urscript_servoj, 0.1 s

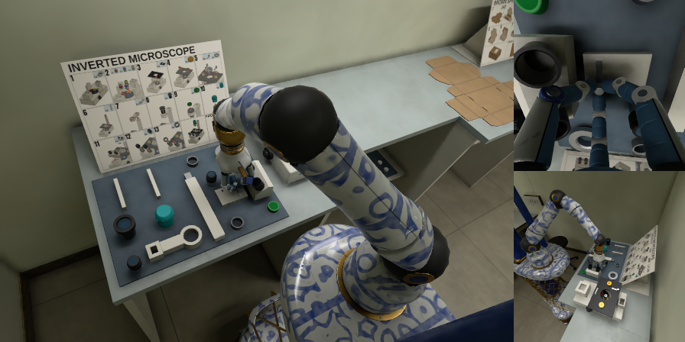R joints -56 46 -44 108 36 49 -66, 454 146 36, -8 -11 -99, 50 86 -13, 9, tips 0 -12 146, 10 6 147, -11 6 147. Torso joints 577. Base. Camera 11 409 754, 50 -37 -78, -44 -89 14
servoj([-0.9828, 0.8038, -0.7756, 1.8763, 0.6205, 0.8601, -1.1568])
rq_move(240)
set_thumb([0.000, -0.012, 0.146])
set_index([0.010, 0.006, 0.147])
set_middle([-0.011, 0.006, 0.147])
set_torso([0.577])
set_base([0.000, 0.000, 0.0000])

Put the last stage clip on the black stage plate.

servoj([-0.9833, 0.8038, -0.7755, 1.8772, 0.6206, 0.8593, -1.1566])
rq_move(255)
set_thumb([0.000, 0.001, 0.139])
set_index([-0.008, -0.005, 0.134])
set_middle([0.008, -0.004, 0.134])
set_base([0.000, 0.000, -0.0001])
